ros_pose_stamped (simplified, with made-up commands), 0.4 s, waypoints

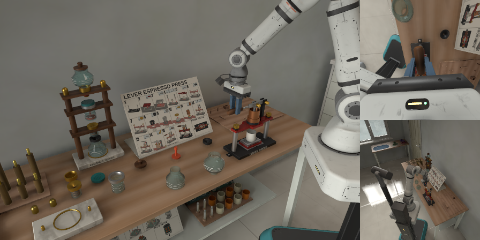R 451 -124 221, 0 1 -100, 64 -77 -1, 23. Base. Camera 536 899 717, 13 -87 -47, -99 -13 -2
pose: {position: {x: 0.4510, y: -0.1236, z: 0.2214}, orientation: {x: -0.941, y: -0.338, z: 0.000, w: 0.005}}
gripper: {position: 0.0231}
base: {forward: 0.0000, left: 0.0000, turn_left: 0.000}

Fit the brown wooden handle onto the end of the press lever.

pose: {position: {x: 0.4413, y: -0.1302, z: 0.2219}, orientation: {x: -0.943, y: -0.334, z: -0.002, w: 0.001}}
gripper: {position: 0.0001}
